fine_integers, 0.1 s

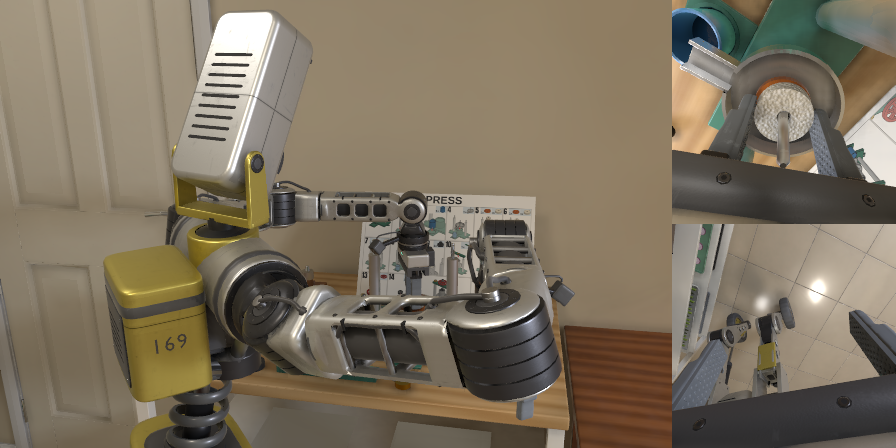R 330 -270 214, 0 0 -100, -7 -100 0, 110. L 529 263 102, 1 0 -100, 35 94 0, 48. Base. Camera -223 -931 720, 41 86 -30, 90 -44 -3
32973,-26997,21439,-31379,1170,-4,11000,52908,26301,10170,5574,30863,56,4844,0,0,0

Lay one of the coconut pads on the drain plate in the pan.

32963,-27004,21440,-31379,1170,-5,11000,52870,26308,9716,5571,30854,61,4688,-1,2,2
